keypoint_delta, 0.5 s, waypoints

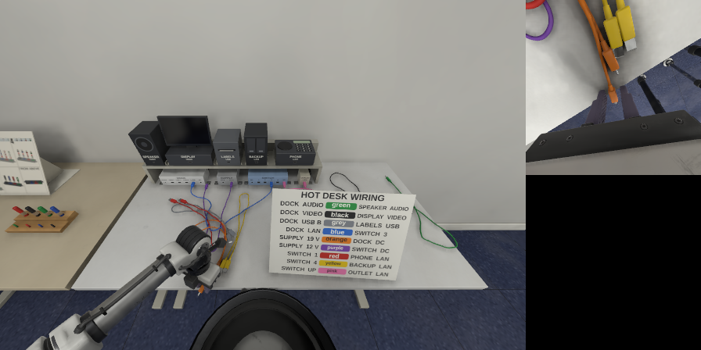R -191 642 168, -8 98 -17, 91 0 -41, 25. Base. Head 0 43. Camera 657, 0 68 73, 100 0 0

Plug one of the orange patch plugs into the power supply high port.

R500500500523500490477500510 B500500500
